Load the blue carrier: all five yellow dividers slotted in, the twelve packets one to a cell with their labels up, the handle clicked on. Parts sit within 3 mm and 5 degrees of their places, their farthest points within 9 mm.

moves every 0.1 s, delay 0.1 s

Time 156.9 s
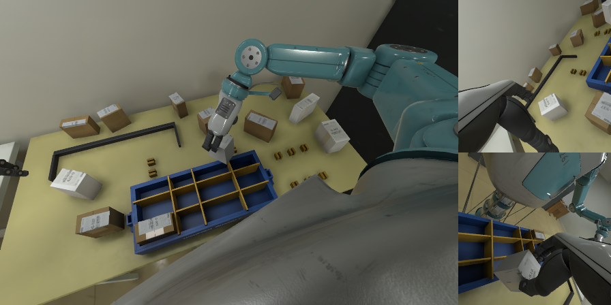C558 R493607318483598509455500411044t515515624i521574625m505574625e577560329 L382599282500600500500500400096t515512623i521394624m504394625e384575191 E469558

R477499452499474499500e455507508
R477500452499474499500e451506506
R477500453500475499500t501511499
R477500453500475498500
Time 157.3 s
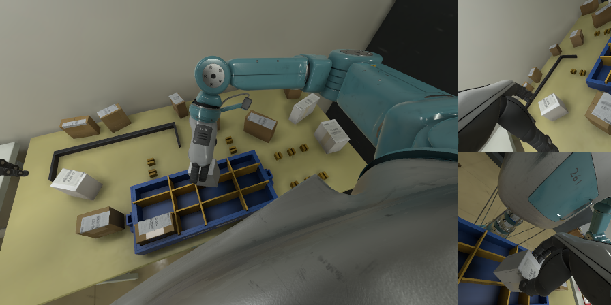C558 R483607297483599501493500400044t515515624i521574625m505574625e556564332 L382599282500600500500500400096t515512623i521394624m504394625e384576191 E469558

R478499455500476498500
R482499462500479499500
R486500471500484500500
R493503484499492500500
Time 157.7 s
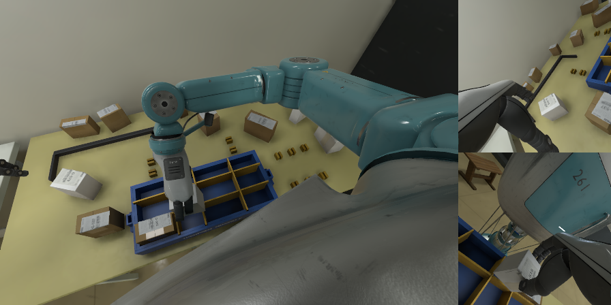C558 R474607280486599497526500404044t515515625i521574625m505574625e535566328 L382599282500600500500500400096t515512623i521394624m504394625e384575191 E469558

R498505495
R500505500
R500504501
hold
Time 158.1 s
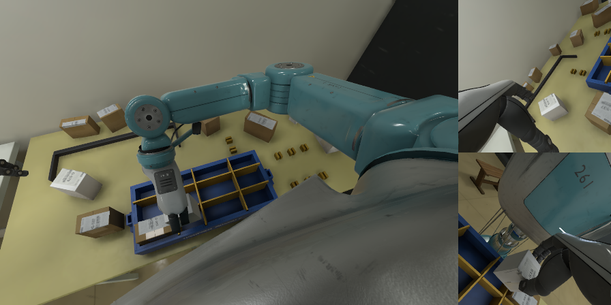C558 R473609277486599495530500405044t515515625i521574625m505574625e534567327 L382599282500600500500500400096t515512623i521394624m504394625e384575191 E469558

hold
hold
R502507498
R503515497501499499500
